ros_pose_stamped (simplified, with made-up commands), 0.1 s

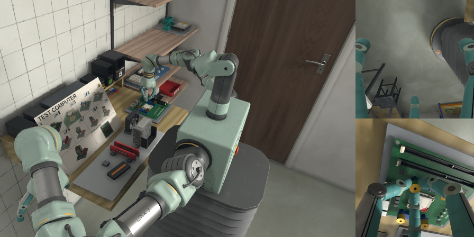R 533 -536 50, 0 0 -100, -98 20 0, 13, tips 0 -14 147, 13 7 146, -13 7 146. L 329 427 307, -1 0 -100, 30 -95 0, 142, tips 0 82 147, 71 -41 147, -71 -41 147. Base. Camera -89 765 1011, 24 -76 -60, -92 -38 12
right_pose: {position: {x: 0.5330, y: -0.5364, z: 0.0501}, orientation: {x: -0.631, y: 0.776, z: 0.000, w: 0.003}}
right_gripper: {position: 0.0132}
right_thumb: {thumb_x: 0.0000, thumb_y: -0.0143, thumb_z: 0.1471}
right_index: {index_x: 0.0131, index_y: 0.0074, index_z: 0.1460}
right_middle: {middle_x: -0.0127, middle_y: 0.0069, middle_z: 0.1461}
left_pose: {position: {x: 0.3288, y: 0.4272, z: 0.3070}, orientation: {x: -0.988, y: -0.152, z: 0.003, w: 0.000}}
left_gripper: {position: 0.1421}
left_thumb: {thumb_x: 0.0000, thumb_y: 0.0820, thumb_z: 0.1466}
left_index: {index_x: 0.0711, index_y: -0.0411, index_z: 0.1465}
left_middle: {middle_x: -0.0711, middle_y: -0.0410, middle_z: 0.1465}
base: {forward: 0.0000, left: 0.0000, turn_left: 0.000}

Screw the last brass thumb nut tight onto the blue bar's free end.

right_pose: {position: {x: 0.5323, y: -0.5368, z: 0.0506}, orientation: {x: -0.352, y: 0.936, z: 0.000, w: 0.002}}
right_gripper: {position: 0.0000}
right_thumb: {thumb_x: 0.0000, thumb_y: -0.0042, thumb_z: 0.1425}
right_index: {index_x: 0.0031, index_y: 0.0004, index_z: 0.1410}
right_middle: {middle_x: -0.0025, middle_y: 0.0016, middle_z: 0.1406}
left_pose: {position: {x: 0.3287, y: 0.4273, z: 0.3073}, orientation: {x: -0.988, y: -0.152, z: 0.002, w: 0.000}}
base: {forward: 0.0001, left: 0.0001, turn_left: 0.000}
